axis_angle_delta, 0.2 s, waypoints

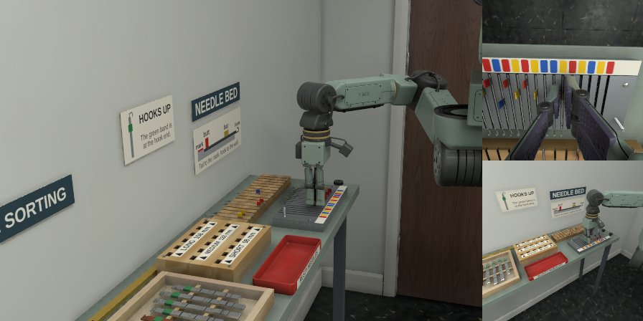R 553 -44 43, 0 0 -100, -2 100 0, 6. Base. Camera 220 1232 523, 37 -89 -28, -93 -37 -3

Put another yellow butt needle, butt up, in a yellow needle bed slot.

position: 0.1 0.0 0.5; gripper: 1.0
base: 0.0 0.0 0.0
